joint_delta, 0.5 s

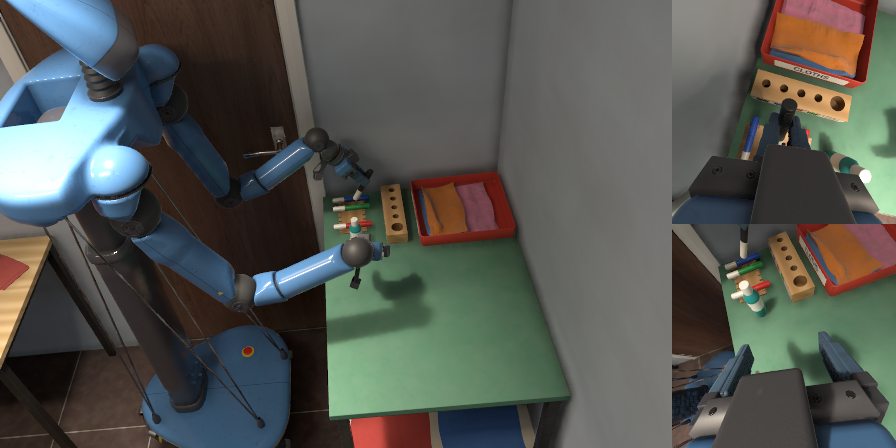R joints -6 20 89 43 -92 -64, 580 -9 928, 13 70 -71, 98 -19 0, 94. L joints 11 9 110 3 -84 -5, 587 303 927, 58 5 -82, 9 -100 0, 17. Torso joints 677. Base. Camera 582 -1229 2217, -5 72 -69, 99 -4 -11

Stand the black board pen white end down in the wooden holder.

L517455505511668501495 B500500500
